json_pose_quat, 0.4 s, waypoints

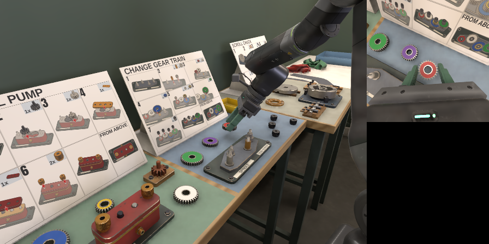R 577 -136 53, 42 36 -83, 65 -76 0, 51. Camera 57 524 442, 69 -59 -42, -65 -76 -1
{"arm": {"position": [0.577, -0.136, 0.053], "rotation": [0.100, -0.897, -0.333, -0.272], "gripper": 0.051}}

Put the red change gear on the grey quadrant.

{"arm": {"position": [0.526, -0.077, 0.105], "rotation": [0.106, -0.892, -0.347, -0.271], "gripper": 0.041}}
